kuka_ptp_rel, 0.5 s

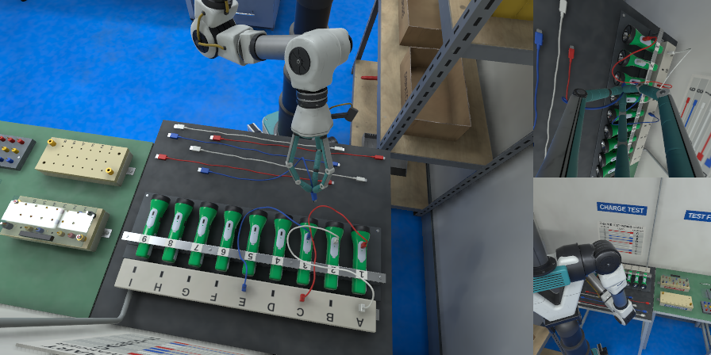R joints -8 14 -23 131 -10 -93 72, 454 -221 941, 51 -12 -85, 56 -71 43, 0, tips 0 -5 199, 7 3 199, -6 5 199. Torso joints 519. Base. Camera 668 -429 1594, -39 17 -91, 40 92 0

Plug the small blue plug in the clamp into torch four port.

PTP_REL {A1 8.15, A2 9.09, A3 4.33, A4 -5.18, A5 18.68, A6 -6.40, A7 -16.38}
GRIP(0.0)
SET_thumb({thumb_x 0.0, thumb_y -3.1, thumb_z 1.7})
SET_index({index_x 3.9, index_y 2.5, index_z 1.9})
SET_middle({middle_x -3.9, middle_y 1.9, middle_z 1.0})
SET_torso({t1 -0.8})
